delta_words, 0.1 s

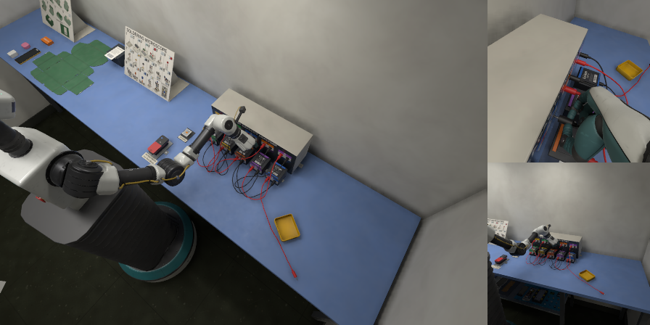R 5 1085 717, 12 91 40, 77 17 -61, 1, tips 18 35 106, 18 57 108, 6 45 63, -10 43 56, -22 42 51. Base. Camera 1207, -2 87 49, 100 3 0

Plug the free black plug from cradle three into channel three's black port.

R right 3 up 1 away 4 tipaway 1 close 1t502513493i503487492m500500500r500500501l501500500 B500500500
